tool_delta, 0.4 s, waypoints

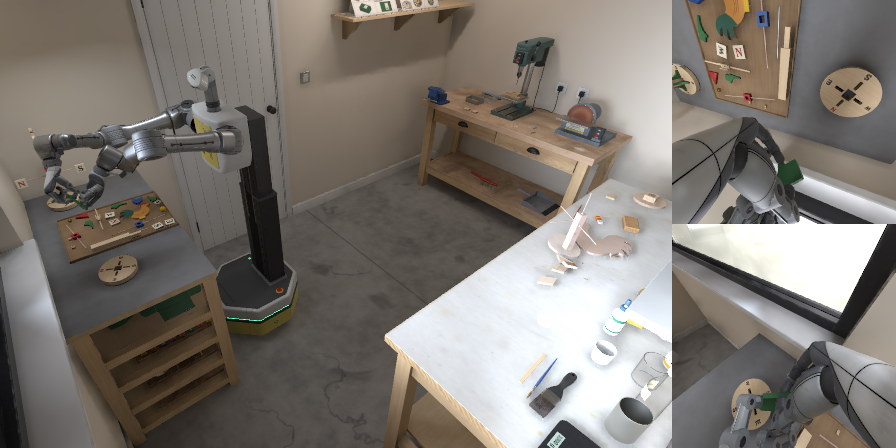R -1065 884 1367, 56 83 4, -46 35 -82, 0, tips 18 41 122, 19 61 124, 7 48 68, -11 47 60. L -1040 912 1368, -31 27 -91, 44 -81 -40, 20, tips 16 -25 122, 17 -75 124, 7 -48 68, -12 -47 60. Base. Camera 2081, 0 59 81, 100 0 0

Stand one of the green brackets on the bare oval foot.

R500500500t501512495i502489494m500500500r500500500 L500500500500500500503t500502500i500498500m500500500r500500500 B500500500
